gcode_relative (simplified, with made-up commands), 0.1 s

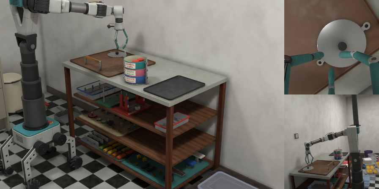R 714 -199 78, 0 0 -100, 97 23 0, 41, tips 0 -28 200, 23 13 200, -23 13 200. Base. Camera -1540 -2398 995, 69 61 -39, 66 -75 0

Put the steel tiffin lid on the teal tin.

G91 G1 X0.0 Y0.0 Z0.0 A0.0 B0.0 C0.0 S41.8
M100 (base) 1.9 12.4 0.0
